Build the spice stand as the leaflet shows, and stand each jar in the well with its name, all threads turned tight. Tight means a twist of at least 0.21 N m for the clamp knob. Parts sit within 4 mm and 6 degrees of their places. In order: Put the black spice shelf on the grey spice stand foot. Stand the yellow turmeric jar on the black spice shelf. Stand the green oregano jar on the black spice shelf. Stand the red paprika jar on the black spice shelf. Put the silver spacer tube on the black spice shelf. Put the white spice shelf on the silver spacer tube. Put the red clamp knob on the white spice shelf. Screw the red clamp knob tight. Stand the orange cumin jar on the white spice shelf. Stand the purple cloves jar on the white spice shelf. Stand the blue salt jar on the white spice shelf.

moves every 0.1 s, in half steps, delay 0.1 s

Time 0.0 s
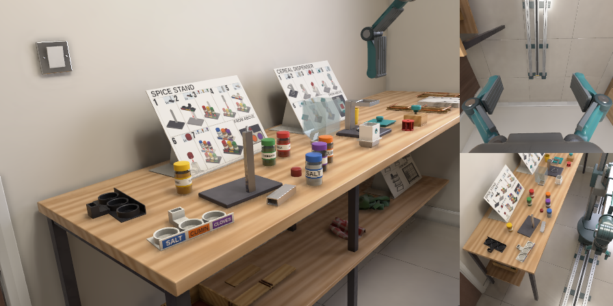C517 R548520353500600500573500432096e565472370

hold
B503500500
B512500500
B525499500
B537499500
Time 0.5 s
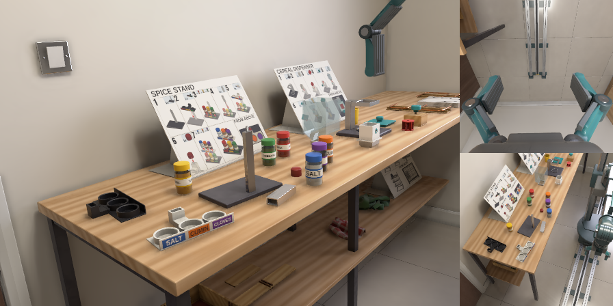C517 R546519351500600500573500432096e563472368

B546499500
B554499500
B560499500
B563498499
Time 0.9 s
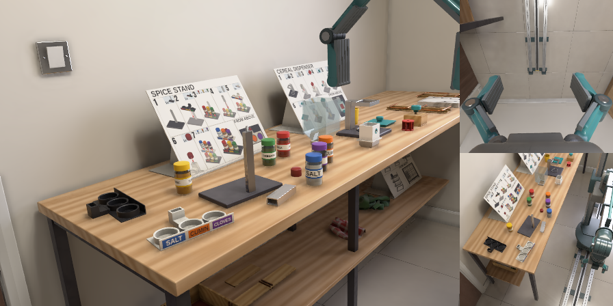C517 R531520336500600500573500432096e550472355

B564498499
B562499500
B558499500
B551499500
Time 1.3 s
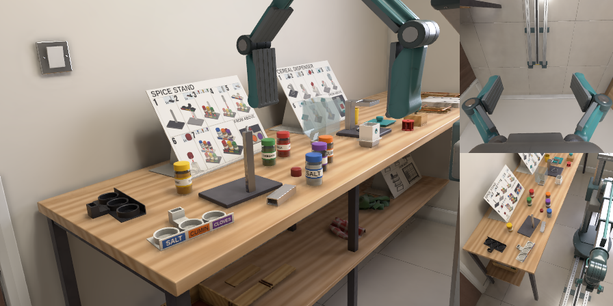C517 R511520316500600500573500432096e530472335

B543499500
B533499500
B522500500
B510500500
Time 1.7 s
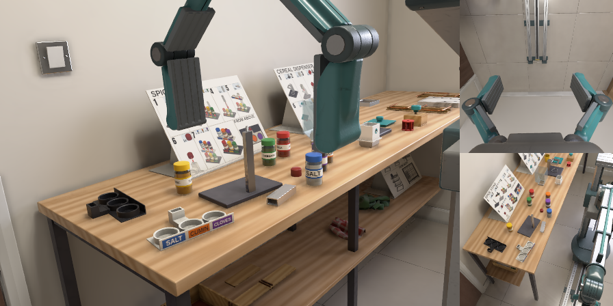C517 R499520303500600500573500432096e516472321

hold
hold
hold
hold
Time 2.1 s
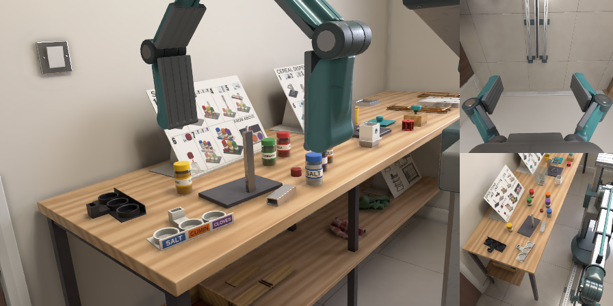C517 R498520303500600500573500432096e515472319

hold
hold
hold
R495504514500504500460
R487510533500508500460
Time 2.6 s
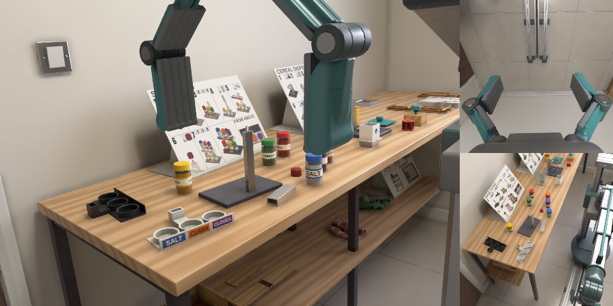C517 R498520302500600500573500432096e515472319

R477520561500516500460
R468528584500522500500
R457536610500528500460
R452540626500532500460
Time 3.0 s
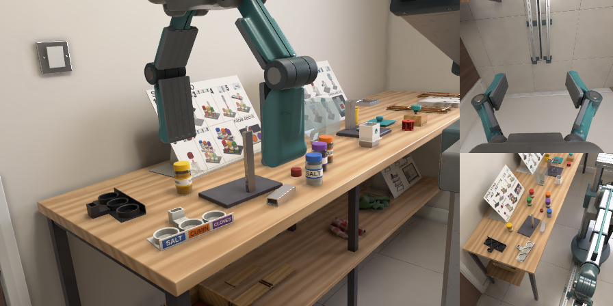C517 R495523311500600500567500426078e512474327

R446542639500536500470
R446542641500536500500
R446544641500536500500
R446544641500536500500
